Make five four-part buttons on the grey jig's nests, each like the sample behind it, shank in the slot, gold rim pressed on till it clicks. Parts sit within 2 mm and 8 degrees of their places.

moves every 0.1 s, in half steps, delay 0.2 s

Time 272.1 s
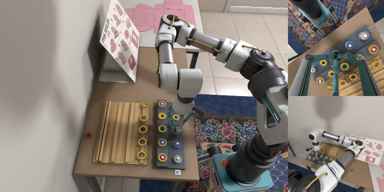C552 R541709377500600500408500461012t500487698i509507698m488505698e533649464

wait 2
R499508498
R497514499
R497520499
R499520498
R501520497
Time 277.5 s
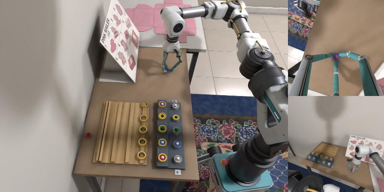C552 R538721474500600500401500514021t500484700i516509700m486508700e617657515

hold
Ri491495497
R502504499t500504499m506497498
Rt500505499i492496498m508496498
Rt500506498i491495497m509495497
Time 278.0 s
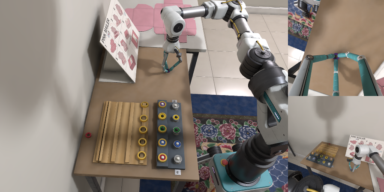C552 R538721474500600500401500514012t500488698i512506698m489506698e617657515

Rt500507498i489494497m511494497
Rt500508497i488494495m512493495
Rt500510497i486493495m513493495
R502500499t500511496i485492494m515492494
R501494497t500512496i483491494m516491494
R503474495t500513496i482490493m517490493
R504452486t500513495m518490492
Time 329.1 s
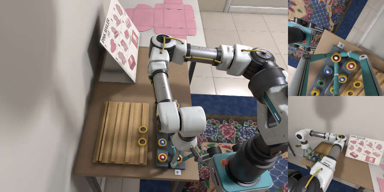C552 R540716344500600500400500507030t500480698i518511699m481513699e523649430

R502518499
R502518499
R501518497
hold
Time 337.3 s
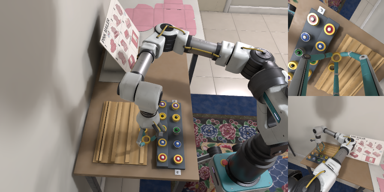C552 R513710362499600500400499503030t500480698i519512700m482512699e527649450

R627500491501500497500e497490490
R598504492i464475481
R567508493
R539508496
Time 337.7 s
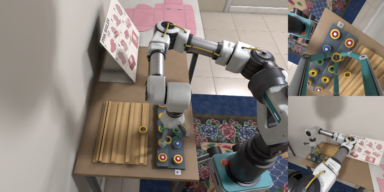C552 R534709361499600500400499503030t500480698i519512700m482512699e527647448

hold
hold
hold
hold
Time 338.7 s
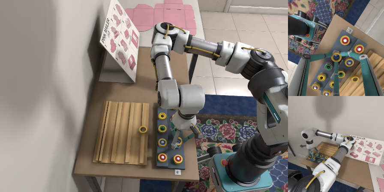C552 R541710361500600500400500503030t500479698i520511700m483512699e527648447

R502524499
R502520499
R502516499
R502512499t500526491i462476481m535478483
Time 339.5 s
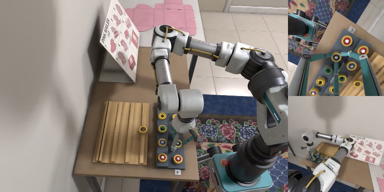C552 R541716361500600500400500503030t500479698i520511700m482511699e526651448

R501516497
R502516499
hold
hold
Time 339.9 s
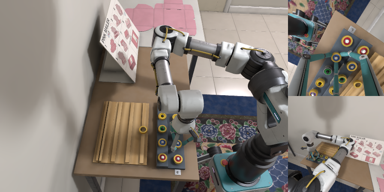C552 R541716361500600500400500503030t500479698i519511699m482511699e526651448

R501508497
R501502496
R501502496
R501502496t500521494i471481487m527484489
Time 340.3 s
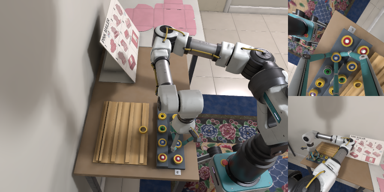C552 R541716361500600500400500503030t500479698i519511699m482511698e526651448

Rt500507498i490493497m510495497
Rt500500499i501500500m500501500
Rt500499500i501501500m499501500
Rt500499500i502501500m499501500
Rt500498500m499501500
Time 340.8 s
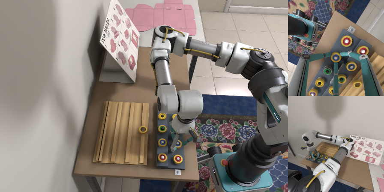C552 R541716360500600500400500503035t500476698i521512699m480512699e526651447

Rt500496500i504502500m496503500
Rt500495501i504502500m495503500
Rt500497501
hold
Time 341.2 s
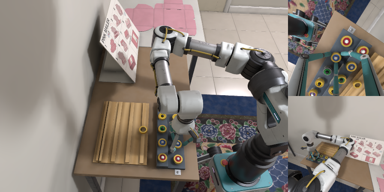C552 R541717360500600500400500503043t500472699i525514700m476514699e526651447

Rt500499500
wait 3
R502496499
R498478501
R485458507
R449452525
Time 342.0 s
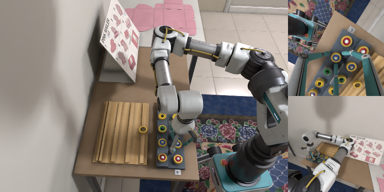C552 R541716360500600500400500503047t500470699i526515700m474515699e526651447

R409460544e522484556
R375476563e528494569
R359488570e528500567
R362498569
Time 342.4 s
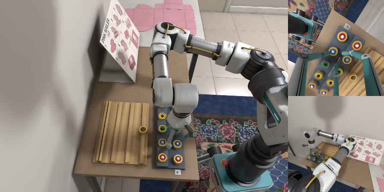C552 R532709365500600500400500503047t500470699i526515700m474515699e529648454

R377506562
R408516546
R442524529
R471522515
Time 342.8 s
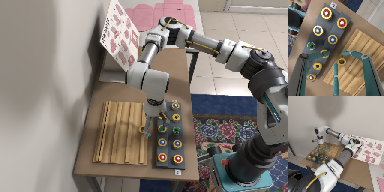C552 R510709375501600500400501503047t500470699i526515700m474515699e532649461

hold
hold
hold
hold
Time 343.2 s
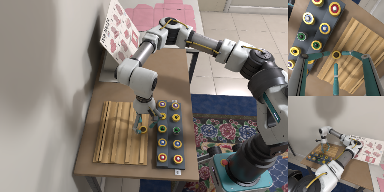C552 R505712378500600500400500503047t500470699i526515700m474515699e532651462

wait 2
R501512497t500502500i497498499m502498500
R501522497t500506499i491495498m508495499
R501532497t500501500i497499500m502499500
R504532499t500498501i503502501m498502501
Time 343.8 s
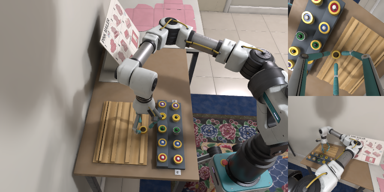C552 R504713378500600500400500503040t500472699i522513699m477513699e532651462

R504528499m495503501
R502522499
hold
hold
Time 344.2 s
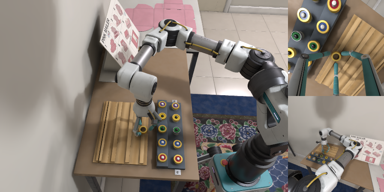C552 R504717378500600500400500503045t500471700i525514699m475515700e532653462

hold
Rt500504500i498498500m502498500
Rt500509500i493496500m507496500
Rt500506500i491495500m509495500
Rt500506500i496498500m504498500
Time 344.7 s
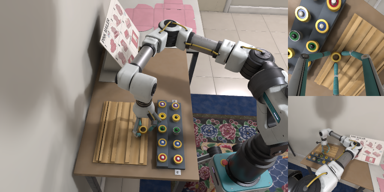C552 R504718378500600500400500503042t500473700i524514699m476514700e532654462

Rt500507498i493496498m507496498
Rt500518494i479488492m521488492
Rt500528489i466480484m534480484
Rt500528489i465479483m535479483
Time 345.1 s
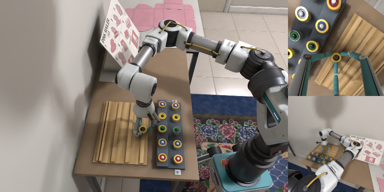C552 R504718378500600500400500503033t500478700i520512700m479512700e532654462

Ri464479483m536477482
Rt500527489i463478482m537475481
hold
hold
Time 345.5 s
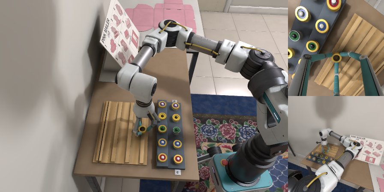C552 R504718378500600500400500503030t500481698i519511699m481513699e532654462

R503496497
R503490497
R508472498
R518458498t500527490i462479482m536474481
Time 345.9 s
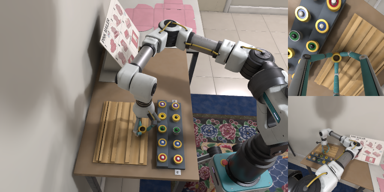C552 R504718378500600500400500503030t500481698i519511699m481513699e532654462

R551452496
R593456496e512474517
R628470495
R647482493i464479482m537477481
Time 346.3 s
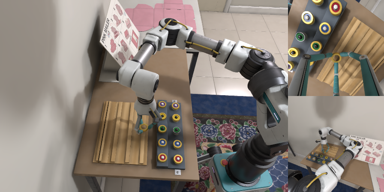C552 R508712378500600500400500503030t500480698i518512699m480512699e533651463

R645496494
R628502495
R597506496
R568508497
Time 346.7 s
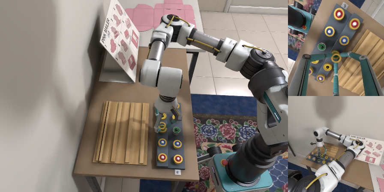C552 R530709377499600500400499503030t500480698i517512699m479512699e534649465

R539508498
Ri465478483
hold
hold
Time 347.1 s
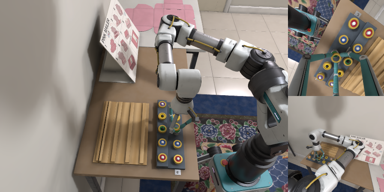C552 R541710377500600500400500503030t500480698i517512699m479512699e534649464

hold
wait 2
R503508497500498500500t500527491i465478483m538477481e503496503
R505516496
R505524496
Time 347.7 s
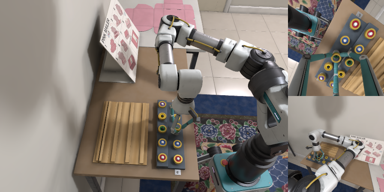C552 R541710377500600500400500503030t500480698i518512699m479512699e534649464

R505526496m539477480
R503524497
R501520497
R501516497m537476481
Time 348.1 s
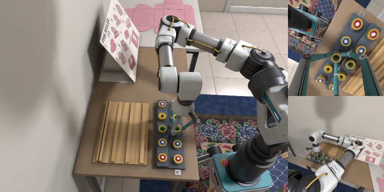C552 R542714377500600500400500502030t500480698i519510699m481512699e534650464

R501512497
R503512497
R503514497i463481482
R503516497
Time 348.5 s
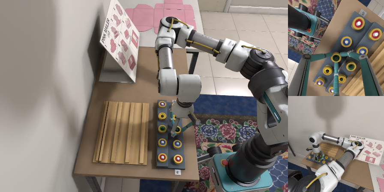C552 R542716377500600500400500502030t500479699i519510699m481512699e533651464

R501516497
R502518499
hold
hold
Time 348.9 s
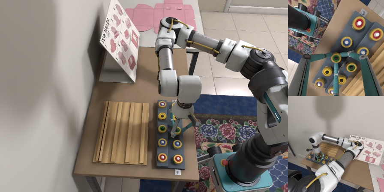C552 R542717376500600500400500502030t500479698i518511698m480512699e533652464

hold
R502508499m537475482
R500502500
hold
R502502499t500521494i473485489m528481488
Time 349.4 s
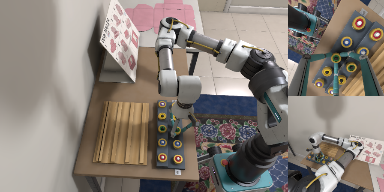C552 R541716376500600500400500502030t500479699i518511698m480511699e533652464

R502502499t500507498i491495497m510494497
Rt500500499i501500500m500501500
Rt500499500i501501500m499501500
Rt500499500i501501500m499501500
Rt500498500i501501500m499501500
Rt500495500i504502500m496502500
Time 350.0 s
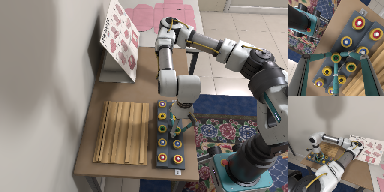C552 R541716377500600500400500502035t500477699i520512699m478513699e533652464

Rt500494500i504502500m496502500
Rm498501500
Ri502501501
Rt500500501
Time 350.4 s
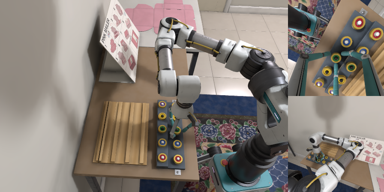C552 R541717377500600500400500502046t500470699i525515699m474515699e533652464

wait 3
R502498499t500497500i502501500m498501501
R502480499t500492500i507504500m493504501
R501454497t500489500i510506500m490506500
R503420497
R502392493i504502500e503444495
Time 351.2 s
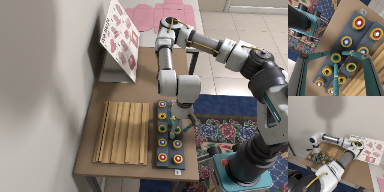C552 R541715377500600500400500502056t500465700i530517700m470517700e534651464

R503382489e502434487
R502390480
R502428474
R503466470
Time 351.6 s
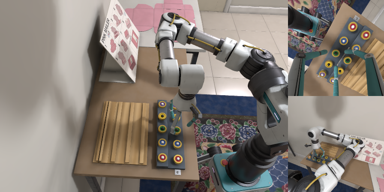C552 R541699376500600500400500502069t500459700i535521700m464521699e533642462

R501492477
hold
R502502493
hold
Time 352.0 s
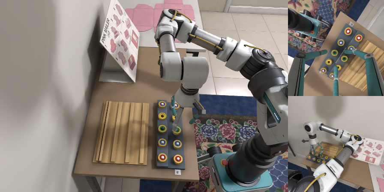C552 R541692372500600500400500502069t500459700i535521700m464521699e532639457

hold
hold
hold
hold
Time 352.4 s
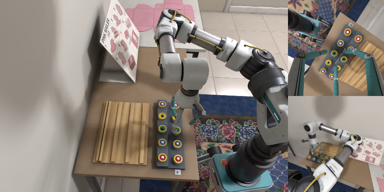C552 R541692371500600500400500502069t500459700i535521700m464521699e532639457

hold
hold
hold
hold
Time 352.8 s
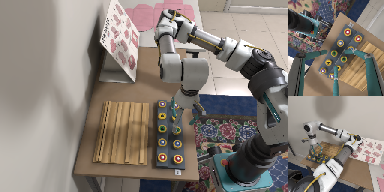C552 R541692371500600500400500502069t500459700i535521700m464521699e532639457

done
